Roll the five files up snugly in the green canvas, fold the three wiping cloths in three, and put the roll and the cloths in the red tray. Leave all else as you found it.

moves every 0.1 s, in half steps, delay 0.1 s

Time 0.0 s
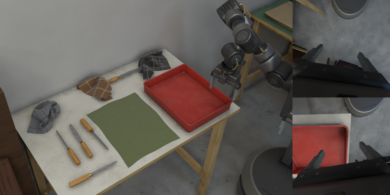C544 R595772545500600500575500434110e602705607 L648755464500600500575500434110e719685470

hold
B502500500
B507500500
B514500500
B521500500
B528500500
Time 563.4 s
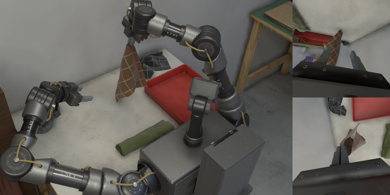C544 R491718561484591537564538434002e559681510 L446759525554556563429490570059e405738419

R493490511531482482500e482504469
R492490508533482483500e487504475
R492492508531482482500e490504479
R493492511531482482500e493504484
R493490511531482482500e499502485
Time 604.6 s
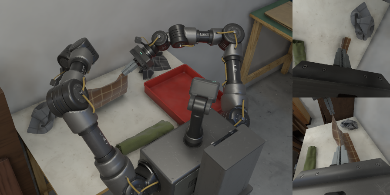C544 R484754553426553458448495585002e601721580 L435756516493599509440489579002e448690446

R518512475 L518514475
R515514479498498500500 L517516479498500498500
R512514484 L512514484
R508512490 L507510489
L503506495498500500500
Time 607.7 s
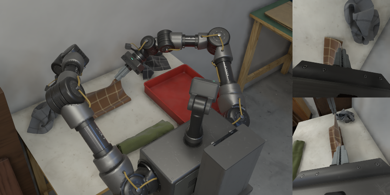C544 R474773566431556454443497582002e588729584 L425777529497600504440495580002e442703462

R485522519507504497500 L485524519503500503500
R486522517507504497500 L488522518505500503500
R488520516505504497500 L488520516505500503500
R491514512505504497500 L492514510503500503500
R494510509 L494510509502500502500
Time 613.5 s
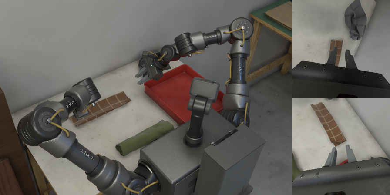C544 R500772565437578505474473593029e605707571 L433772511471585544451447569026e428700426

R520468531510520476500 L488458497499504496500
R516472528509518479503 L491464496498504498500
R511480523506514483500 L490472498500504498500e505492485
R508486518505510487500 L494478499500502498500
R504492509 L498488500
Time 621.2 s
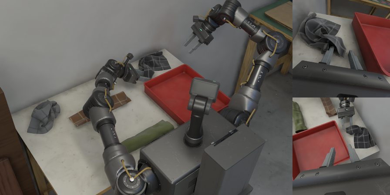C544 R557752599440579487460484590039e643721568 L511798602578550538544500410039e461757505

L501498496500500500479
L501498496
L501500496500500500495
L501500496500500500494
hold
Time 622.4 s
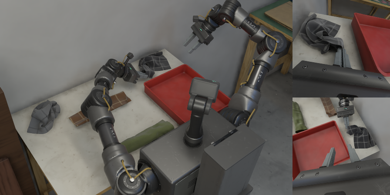C544 R557752599440579487460484590039e643721568 L510796601577551539545500411002e459754504

L473448502498488508500
L469446501500488508500
L470446497500488508500
L469448493498488510500
L467448491498488510500
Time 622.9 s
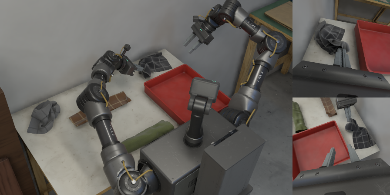C544 R557752599440579487460484590039e643721568 L504784601569556546553502416002e456742500

L467448491500486510500
L468448489502486511500
L466450486501486513500
L465450484499486512500
L463452481500486510500
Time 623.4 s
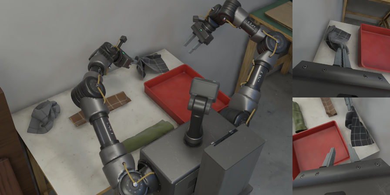C544 R557752599440579487460484590039e643721568 L495771599558562553563508422002e454727493

L463454481502488511500
R498500500500500500504 L462456479501488513500
R492502498500498502500 L462458479499488512500
R482506496 L462458477499488512500e510448465
R471510493497498503497 L458460476499488514500e510452465
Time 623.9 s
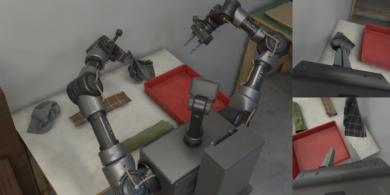C544 R556752599440579487460484590043e642721568 L486760594545567559570515430002e453715485

R461512491497498505500 L457462474499490514500e509456467
R455514490494498507500 L457464472499492514500e507462469
R453516491494496509500 L457466472496492516500e507466471
R453516491494496509500 L457468472496494518500e506472475
R453516489494496507500 L456472470494494517500
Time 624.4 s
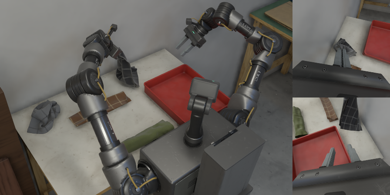C544 R547755597437575483458486590040e640724571 L475750587531572562573523436002e455704476

R451514489494498507500 L454472469494494517500
R451514489496498507505 L454474467494494517500e509478477
R453516489496498509500 L454476467494494517500e506482481
R453516489494496509500 L454478467492494519500e510482484
R453516491494496509497 L452480467492494519500e513482487
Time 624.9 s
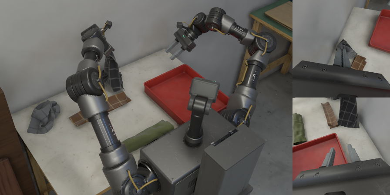C544 R534759595433571478457487589045e635727576 L464744580517578560573531439002e457698470

R453516491494496507500 L454480467491496521500e515484489
R453516489494498507500 L453482465489496520500e516486491
R451514489494498507500 L453484465489496522500e520486492
R453516489496498509500 L453488465489494522500e522486495
R453514489496496509500 L453488465488494524500e525488497
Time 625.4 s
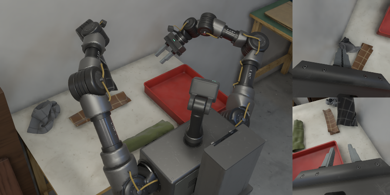C544 R523763592430566473455489589042e629731580 L453739572503584554570537439002e460694467

R453516489494496507505 L453488465486494526500e528492502
R453516491494498507500 L453490463486496526500e528492504
R455514492494498507500 L455492465487496524500e523494505
R461512491496498507500 L460492468489496522500e519496506
R469510493497498505500 L468494477490496518500e517500508
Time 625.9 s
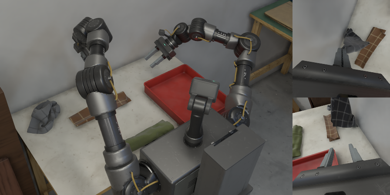C544 R510768590426559467453490588047e621735584 L439736562481588544563546437002e466691467

R479508495497498503500 L479496483493496513500e514502509
L490498492496498507500
R496500499500500502503 L495500495
hold
hold
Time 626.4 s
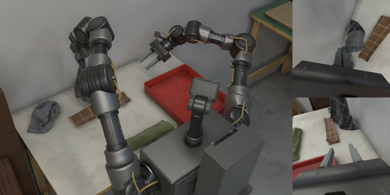C544 R505769589425556465452490587047e618736585 L434735558471587539559548436002e469691468

R500500500500500500494
hold
hold
R500500498 L500500500
hold
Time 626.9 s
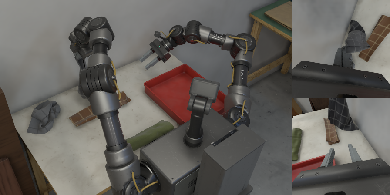C544 R505769589425556465452490587044e618737585 L434735558471587539559548436002e468691468

hold
hold
hold
hold
hold
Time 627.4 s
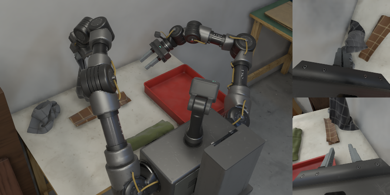C544 R505769589425556465452490587044e618737585 L434735558471587539559548436002e468691468

hold
hold
hold
hold
hold
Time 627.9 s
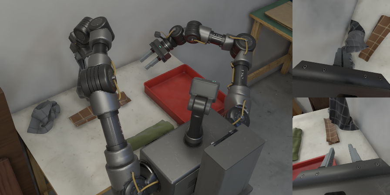C544 R505769589425556465452490587044e618737585 L434735558471587539559548436002e468691468

hold
hold
hold
hold
hold
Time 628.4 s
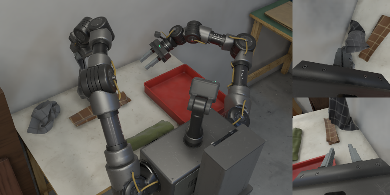C544 R505769589425556465452490587044e618737585 L434735558471587539559548436002e468691468

hold
hold
hold
hold
R497500495500504502500 L502498500500496498500
R494500488499508504500 L504494501503492497500
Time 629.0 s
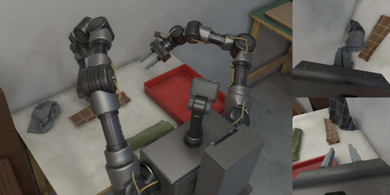C544 R505769589425556465452490587044e618737585 L434735558471587539559548436002e468691468

R492500480499512506500 L505490503505488495500e498506510
R489500475498514508503 L507486504508486494500e495508511
R488500471496518507500 L509488504508482494500e502508511
R487500468496520507495 L510486502508480494500
R487498468496520509500 L512484503508480492500
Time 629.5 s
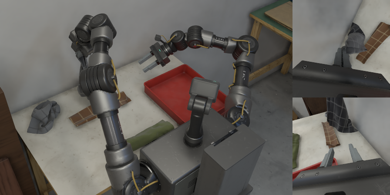C544 R503769584419552473462490592047e622740585 L436733559471587540568548445002e469693470

R486500470496518509500 L510484502510482492500
R487502468496518509500 L507486504510482492500
R485500468498518510500 L507486504510482492500
R487500468498520510500 L509484504508480492500
R486502470496520507497 L509484504508480492500
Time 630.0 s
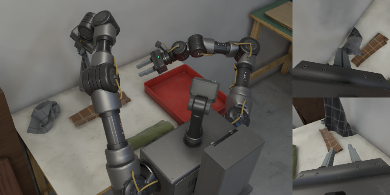C544 R499769576412545486479490597042e624742585 L438730560470586542579547461002e470693471

R486502470496520507507 L509486504508482492500
R485500468496518509500e481492502 L507486504510482492500
R485500468498518510500e479488501 L508486502510480492500
R487500468498518510500 L510484502510480492500
R487502468496520507500 L511484505508482492500
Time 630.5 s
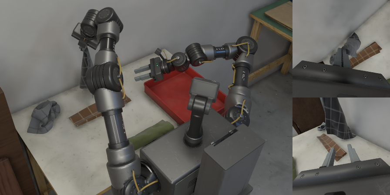C544 R496770568407537500497492600039e621741586 L440726561469585544588543479002e473693473

R486502470496520507497 L509484506508482492500e518496504
R484500470498520510507 L509486504508482492500e516496502
R485500468498518510500 L508486502510482494500e514496501
R485500468496518507500 L510484502510480494500e518500504
R486502470496520507500 L509484504508480492500e518500504
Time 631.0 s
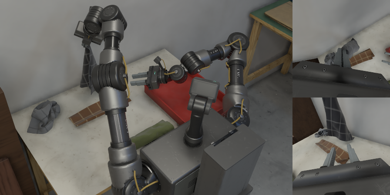C544 R492770560406530515514495599036e609736587 L443722562468584545593537497002e478693475

R486502470496518507500 L509484504508482492500e519500506
R488500473498516508500 L507486504510482492500e515502507
R490500479499514506500 L507488504510482492500e515500505
R495500487499510504503 L508488502508484494500e514500503
R497500493 L508488502505488495500e514500503
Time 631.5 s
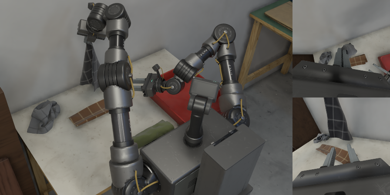C544 R489770554407525528529500596036e590720580 L445718563466582546594530515002e482693476

L507492504505492497500e511502505
R500500500500500500496 L503496503502496498500e505502503
Le502502502
hold
R500500500500500500506
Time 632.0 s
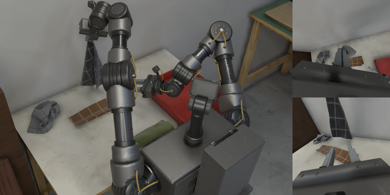C544 R489770553408524530531500595039e586716577 L446717563466582546594527522002e484694477

L500500500
hold
hold
hold
hold
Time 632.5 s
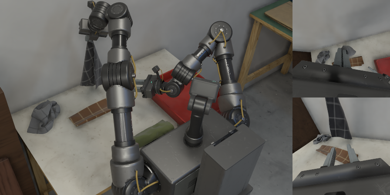C544 R489770553408524530531500595035e586716577 L446717563466582546594527522002e484694477

hold
hold
hold
hold
hold
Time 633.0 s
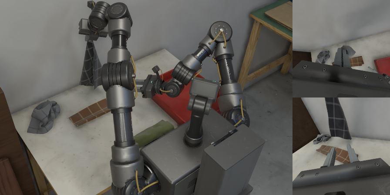C544 R489770553408524530531500595035e586716577 L446717563466582546594527522002e484694477

hold
hold
hold
hold
hold
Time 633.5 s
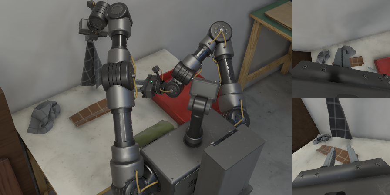C544 R489770553408524530531500595035e586716577 L446717563466582546594527522002e484694477

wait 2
L498498498503496497500
L499498496506492493500e490492488
L497498495509488488500e482486480
L497496493512484482500
L498496491513482480500
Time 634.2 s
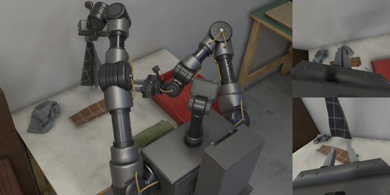C544 R489770553408524530531500595035e586716577 L446716563468582548594520529002e482692475

L498496491513482480500
L498496491511480478500
L498496491511480478500e474490478
L498496491511480478500e473490475
L500496490511480480500
